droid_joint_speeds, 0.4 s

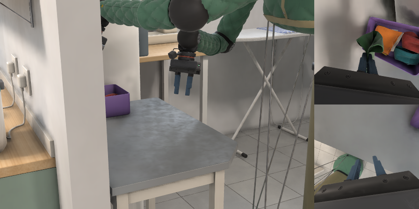R joints 3 39 -39 131 29 -88 8, 480 -145 92, 20 19 -96, 71 -70 0, 36. L joints 68 2 -86 77 37 -86 -2, 854 -227 222, 49 11 -86, -84 -18 -50, 4. Torso joints 891. Base. Camera 1019 1442 560, -25 -92 -30, -96 27 -2

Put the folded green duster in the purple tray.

[0.00, 0.00, 0.00, 0.00, 0.00, 0.00, 0.00, 0.67, 0.01, -0.14, -0.11, -0.24, -0.13, 0.20, -0.05, 0.98, 0.000, 0.000, 0.000, 0.000]
